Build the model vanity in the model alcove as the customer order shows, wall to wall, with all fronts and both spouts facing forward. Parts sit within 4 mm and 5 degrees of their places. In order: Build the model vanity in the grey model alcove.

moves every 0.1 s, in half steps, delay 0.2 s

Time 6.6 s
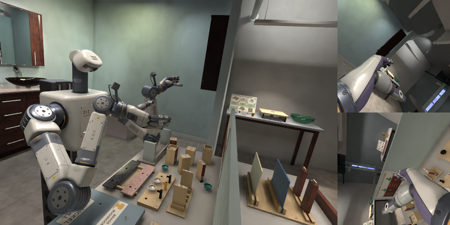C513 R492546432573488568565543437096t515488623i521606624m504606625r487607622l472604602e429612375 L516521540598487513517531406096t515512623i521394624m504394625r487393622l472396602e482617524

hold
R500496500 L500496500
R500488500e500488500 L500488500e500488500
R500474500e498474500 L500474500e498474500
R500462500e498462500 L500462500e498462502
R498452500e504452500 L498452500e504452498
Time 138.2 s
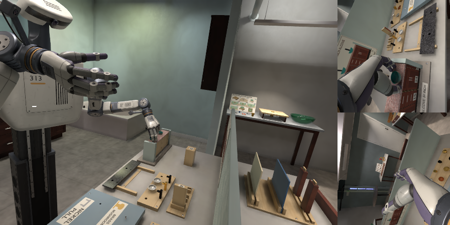C513 R460506361588488546546543422096t515488623i521606624m504606625r487607622l472604602e384572324 L483611516525596510460500592052t515486624i524416625m506421625r490460566l479461559e385579537

L493434496e516500506
L493442498
L496464499i500501500
hold
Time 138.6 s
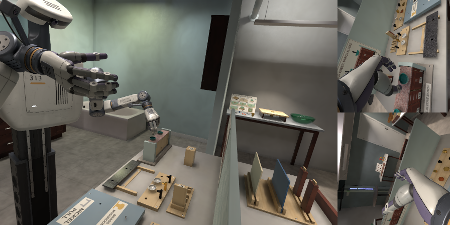C513 R460506361588488546546543422096t515488623i521606624m504606625r487607622l472604602e384572324 L482598515525596511460500592051t515486624i524420625m506421625r490460566l479461559e388579537

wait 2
Li500499500m500501500
Lt500506501i498492502m499510497
Lt500515501i495485501m499528479
Lt500521499i493480499m500533460
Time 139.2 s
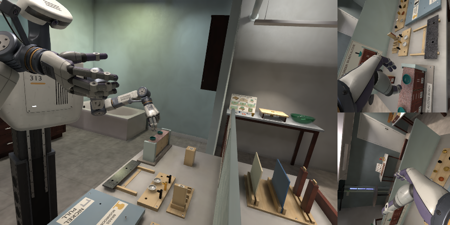C513 R460506361588488546546543422096t515488623i521606624m504606625r487607622l472604602e384572324 L481593515525596511460500592050t515486624i524421625m506421625r490460566l479461559e389577538

Lt501519497i494484497m501520462
Li496490497m501507476
Lt500506499m501501489
Lt500502500i500496499m500501494
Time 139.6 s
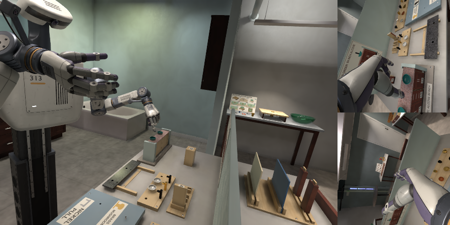C513 R460506361588488546546543422096t515488623i521606624m504606625r487607622l472604602e384572324 L481593515525596511460500592065t515507624i517398625m506455587r490460566l479461559e389577538

hold
Lm500500498
hold
L505504488501504498500t500488501i500511501
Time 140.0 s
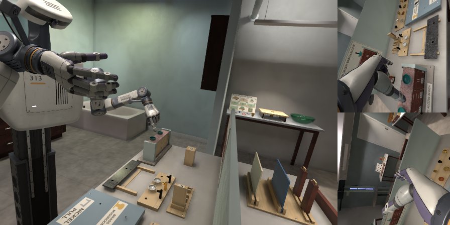C513 R460506361588488546546543422096t515488623i521606624m504606625r487607622l472604602e384572324 L481593515525596511460500592072t515513623i515395624m506456575r490460566l479461559e389577538

L512512468502510493500
L520522445504516486500t500486501i500515501
L528530428505522482500t500488500i500513500
L531536419507526479500t500487500i500513500
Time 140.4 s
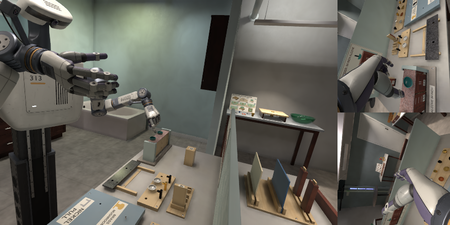C513 R460506361588488546546543422096t515488623i521606624m504606625r487607622l472604602e384572324 L483595511528595511465500594055t515501624i515406625m506456574r490460566l479461559e390578538

L532538414506528478500t500488500i500512500
L532540412504528476500t500489500i500512500
L532540414502528477500t500490500i500512500
L532540414500528477500t500491500i500505500
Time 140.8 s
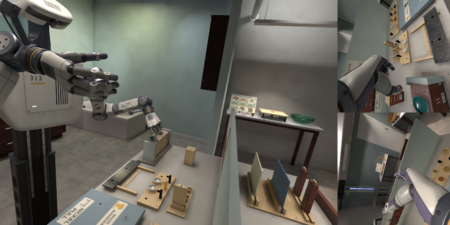C513 R460506361588488546546543422096t515488623i521606624m504606625r487607622l472604602e384572324 L491604491546588507485500599029t515484625i515425625m506456574r490460566l479461559e395585534

L534540414500528477500t500499500i500501500
L534540414499528475500t500494498i500509498m500500499r500500499e533532470
L535542416497528476500t500497500i500502500m500500501r499500500e533532468
L533544418496528478500t501491498i501508498m500500499r500500499e535528468
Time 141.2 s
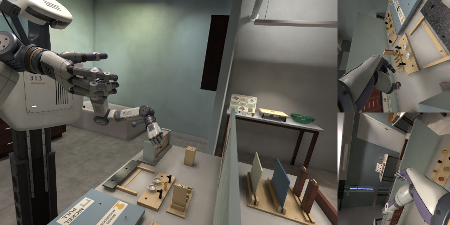C513 R460506361588488546546543422096t515488623i521606624m504606625r487607622l472604602e384572324 L498611475559581498503500600020t515478624i516430625m506456574r490460566l479461559e400589530

L534548422496528478500t500500501i500497501m500500501r500500501e537524469
L532550437495526481500t500495499i500505499m500500499r500500499e532520472
L529550455495522483500t499503501i499496501m500500501r500500501
L521540471496516487500
